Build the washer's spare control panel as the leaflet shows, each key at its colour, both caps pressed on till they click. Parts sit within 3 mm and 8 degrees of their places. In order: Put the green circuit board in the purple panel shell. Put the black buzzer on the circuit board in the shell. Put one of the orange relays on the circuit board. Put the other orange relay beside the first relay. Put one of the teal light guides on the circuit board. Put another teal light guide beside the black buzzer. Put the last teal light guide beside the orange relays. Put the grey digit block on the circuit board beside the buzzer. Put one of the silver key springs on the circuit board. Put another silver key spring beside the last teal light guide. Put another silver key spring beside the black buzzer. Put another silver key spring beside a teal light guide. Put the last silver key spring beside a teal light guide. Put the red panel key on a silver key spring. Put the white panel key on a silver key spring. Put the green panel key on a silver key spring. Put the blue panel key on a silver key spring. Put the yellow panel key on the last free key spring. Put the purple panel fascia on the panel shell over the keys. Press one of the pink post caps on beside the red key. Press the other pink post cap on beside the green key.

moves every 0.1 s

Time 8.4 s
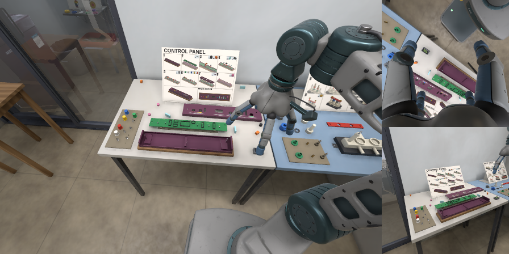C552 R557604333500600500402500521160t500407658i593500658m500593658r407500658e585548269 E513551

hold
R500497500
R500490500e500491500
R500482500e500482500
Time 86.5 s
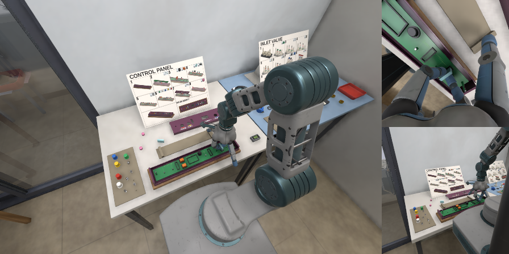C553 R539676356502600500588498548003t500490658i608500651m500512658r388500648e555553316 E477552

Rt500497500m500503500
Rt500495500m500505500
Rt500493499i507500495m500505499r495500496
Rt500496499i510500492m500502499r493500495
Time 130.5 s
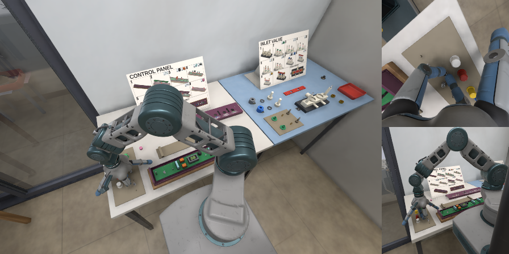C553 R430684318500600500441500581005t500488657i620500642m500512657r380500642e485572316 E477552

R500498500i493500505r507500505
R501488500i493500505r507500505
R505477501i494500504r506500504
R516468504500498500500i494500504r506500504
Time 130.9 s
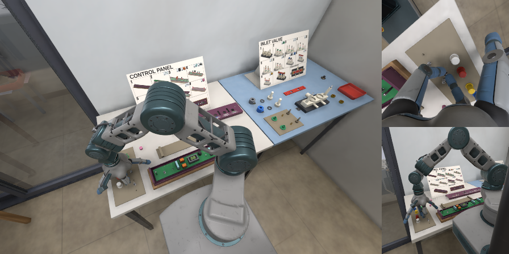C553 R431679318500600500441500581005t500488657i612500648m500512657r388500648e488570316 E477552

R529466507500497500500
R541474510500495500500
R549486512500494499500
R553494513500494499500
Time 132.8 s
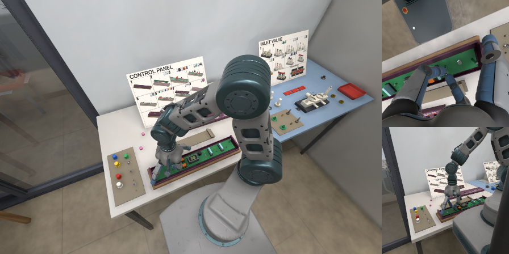C553 R482672329500600500426500567005t500488657i608500650m500512657r392500650e528553314 E477552

R500500500500499500500
hold
hold
hold
R500501498
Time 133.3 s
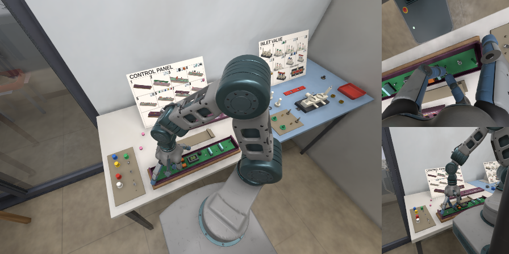C553 R482672329500600500425500567005t500488657i608500650m500512657r392500650e528553314 E477552

R500503497
R500504496
R500504496
R500505497
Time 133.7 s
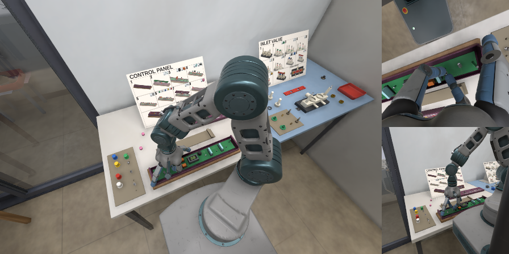C553 R482673327500600500425500567005t500488657i608500650m500512657r392500650e527554314 E477552

R500506499
R500506500
R500505500
R500505500
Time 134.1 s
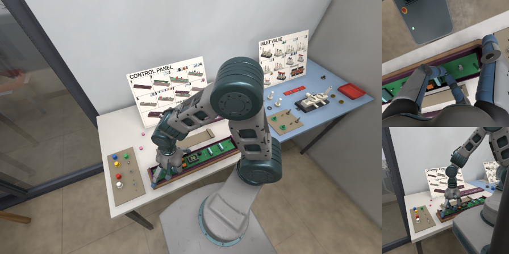C553 R482676327500600500425500566005t500488657i608500650m500512657r392500650e525555315 E477552

R500506500
R500505500
R500503500
hold
hold
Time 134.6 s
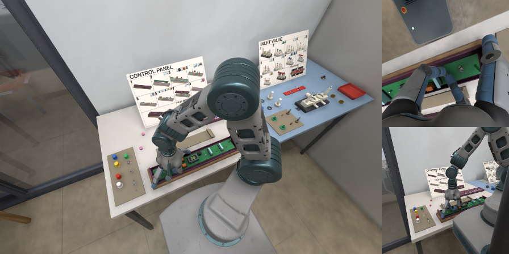C553 R482677327500600500425500566004t500488657i608500650m500512657r392500650e524555315 E477552

R500500500t500503499m500495498
R500499500t500501500m500499500
Rt500498500m500502500
Rt500496500m500503500
Rt500495499m500504499
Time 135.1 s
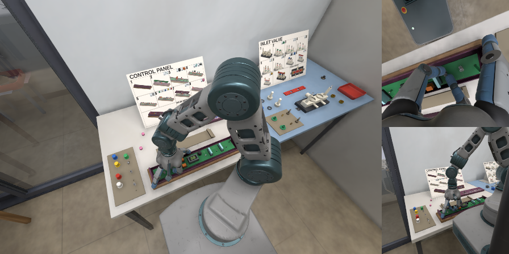C553 R482677327500600500425500566008t500487658i608500650m500514658r392500650e524555315 E477552

Rt500496500i501500499r499500499
Ri508500494m500502500r492500494
R499492500i511500492r489500492
R497481499500499500500i512500491r488500491
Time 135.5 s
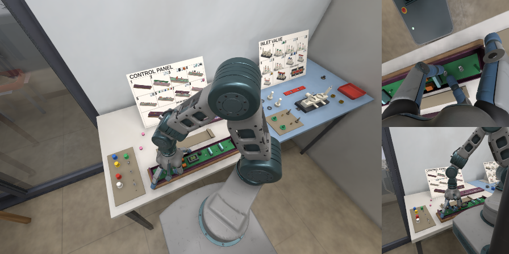C553 R482676327500600500425500566015t500483658i614500646m500517657r386500646e525555315 E477552

R485475495500493500500i509500493r491500493
R470476490500485500500i506500495r495500496
R458485487500479500500r497500497
R452496485500475500500i502500498r498500498
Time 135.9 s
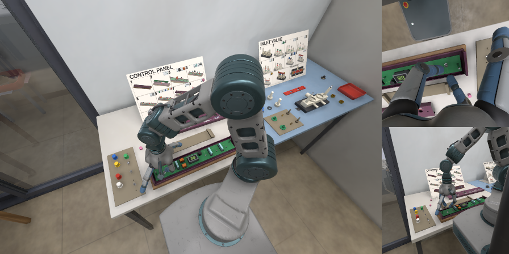C553 R473667324500600500416500555016t500483658i622500639m500517658r378500640e523553314 E477552

R449504483500474500500e459513501
R448505483500474500500r499500500e457514500
R452504484500476500500e461514499
R458504486500479500500r499500500
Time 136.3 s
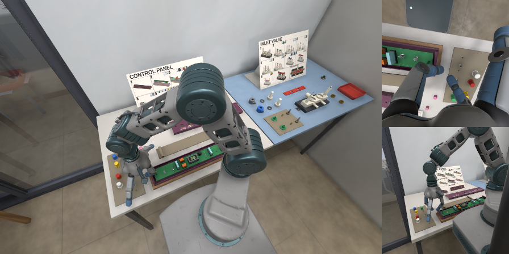C553 R449668316501600500401501516016t500483658i623500638m500517658r376500638e506559314 E477552

R469506490500484501500
R481509494500490501500
R491509497500495501500
R497506499
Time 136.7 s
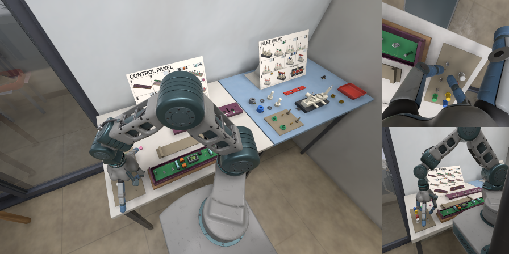C553 R440671313501600500400501499016t500483658i624500638m500517658r376500638e497562314 E477552

hold
hold
R500500500
hold
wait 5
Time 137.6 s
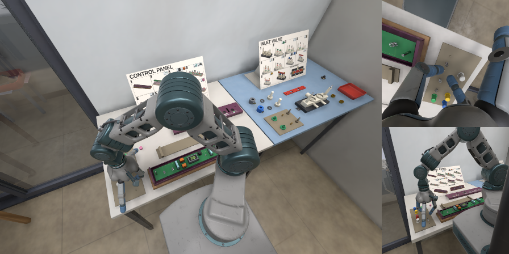C553 R440672313500600500400500499016t500483658i624500638m500517658r376500638e497562314 E477552

R500508498
R500516496
R500521496
R500521498
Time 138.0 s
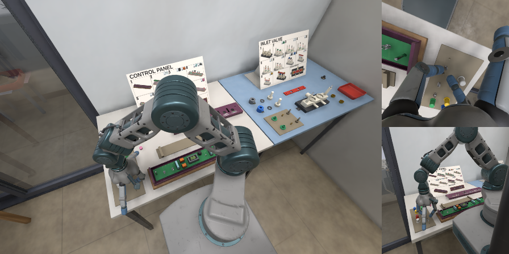C553 R440678312500600500400500499016t500483658i624500638m500517658r376500638e494565313 E477552

R500517499
R500513499
hold
R500502500
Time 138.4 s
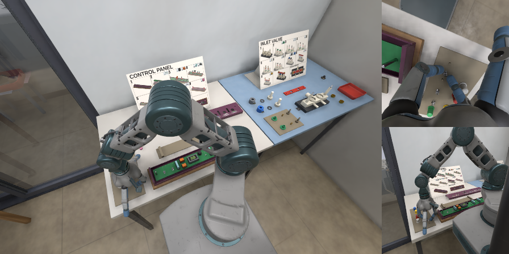C553 R440683312500600500400500499016t500483658i624500638m500517658r376500638e491567313 E477552

hold
hold
Rt500505500m500495500
hold
Rt500506500m500495500
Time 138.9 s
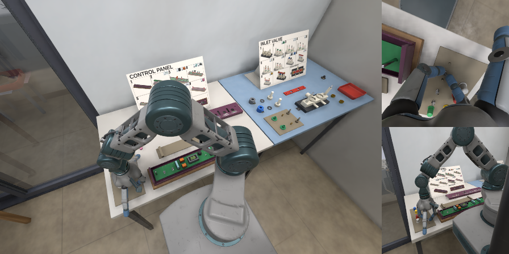C553 R440683312500600500400500499009t500486658i624500638m500514658r376500638e491567313 E477552

Rt500506500m500495500
Rt500501499m500498499
Rt500503497i499500501m500493496r502500502
Rt500503497i497500503m500492495r505500505
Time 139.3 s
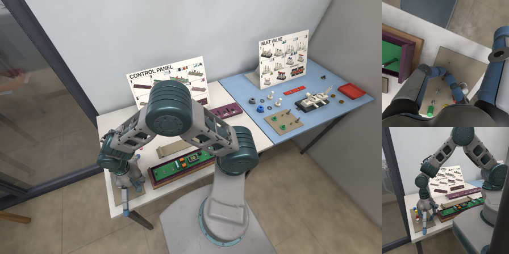C553 R440683312500600500400500499006t500488658i623500638m500513658r376500638e491567313 E477552

Rt500505498i496500504m500492496r507500506
Ri495500504r506500505
Ri493500505m500494497r505500504
Ri493500505r505500504
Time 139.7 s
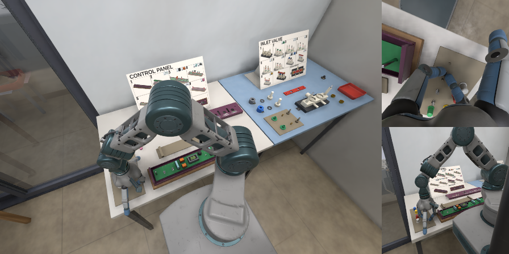C553 R440683312500600500400500499005t500488658i617500644m500512657r384500645e491567313 E477552

R500493500i495500504m500493497r505500504
R501482501
R508470504500504500500i496500503r501500500
R518462508500510500500i495500504r498500499
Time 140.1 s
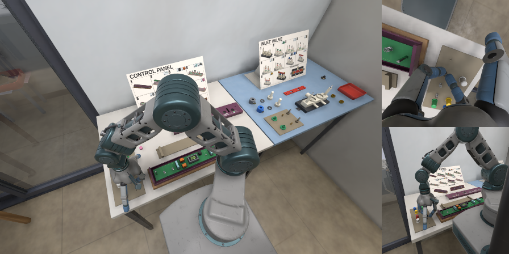C553 R442674313500600500400500503005t500488658i612500648m500512658r387500648e495563313 E477552

R530465513500516500500
R542478518500522499500i496500503
R549490521499525499500
R552497522499527499500e543491500
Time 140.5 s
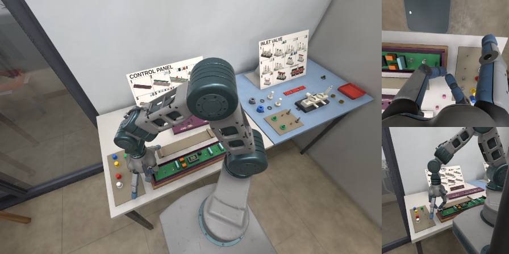C553 R460666321499600500406500535005t500488658i608500651m500512658r386500646e513555315 E477552

R552501522500527499500
R552502522500527499500
R551502523500527500500
R552501523500527500500
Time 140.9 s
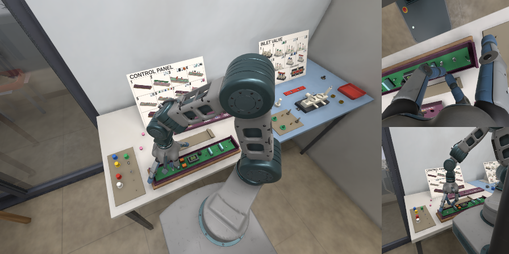C553 R482667330499600500427500569005t500488658i607500651m500512658r386500646e530552314 E477552

R552501522500527499500
R551501522500527499500
R551502523500527499500
R553502522500527500500
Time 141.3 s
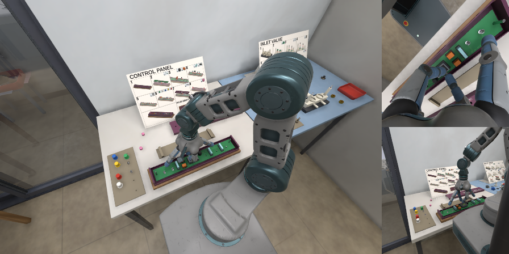C553 R504668340500600500460500592005t500488658i607500651m500512658r386500646e543550312 E477552

R550502521500525500500
R544501519500523499500
R533503514500518499500
R520508506500512499500
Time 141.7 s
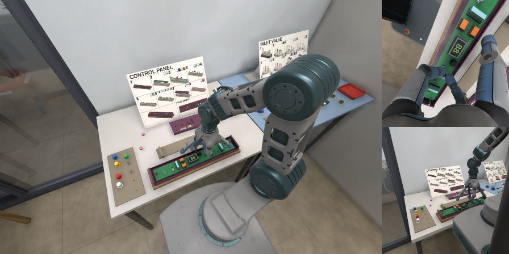C553 R519668346499600499487500599005t500488658i607500651m500512658r386500646e551550310 E477552

R509510501500507499500e499504502
R502508499
hold
R499501500
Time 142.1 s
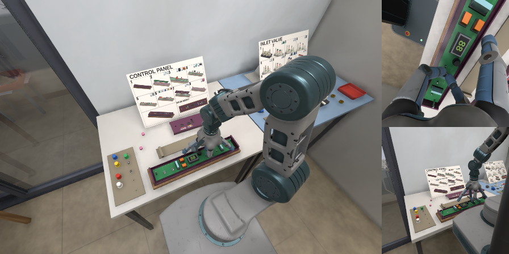C553 R521671346500600499494501600005t500488658i607500651m500512658r386500646e551551311 E477552

hold
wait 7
R499501499
R498502498
R497503497
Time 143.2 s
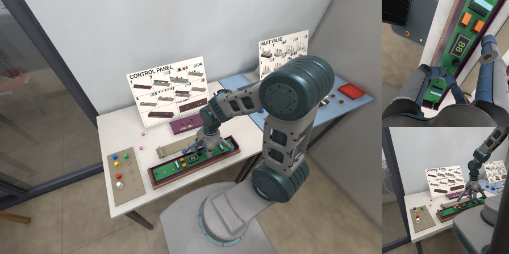C553 R521672346500600500494501600005t500488658i607500651m500512658r386500646e550551311 E477552

R497504496
R498505497
R500505498e499504498
R500505500
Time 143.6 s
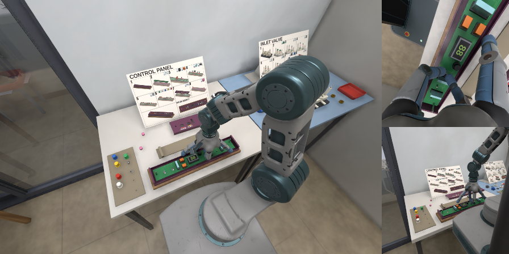C553 R520674345500600499493501600005t500488658i607500651m500512658r386500646e549552311 E477552

R500506500
R499506501
R500506500
R501505499
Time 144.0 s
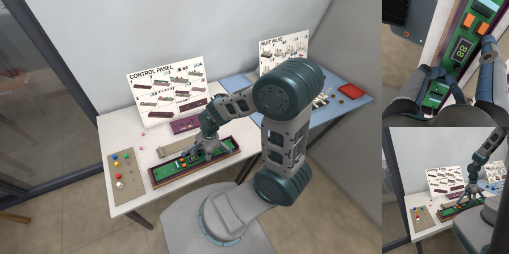C553 R520676345500600499493501600005t500488658i607500651m500512658r386500646e548553313 E477552

R500504500
hold
R500500500
hold
hold
